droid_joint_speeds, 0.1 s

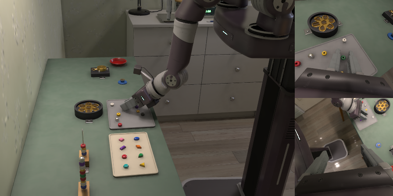R joints -13 -5 18 139 55 30 66, 280 -46 291, 6 43 -90, 98 -21 -4, 94. L joints 6 36 84 54 141 45 5, 486 134 22, 67 -38 -64, -49 -87 0, 23. Torso joints 828. Base. Camera 504 1166 582, -8 -89 -46, -100 7 3

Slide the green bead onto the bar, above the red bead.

[0.00, 0.00, 0.00, 0.00, 0.00, 0.00, 0.00, 0.00, 0.00, 0.00, 0.00, 0.00, 0.00, 0.00, 0.00, 0.75, 0.000, 0.000, 0.000, 0.00]
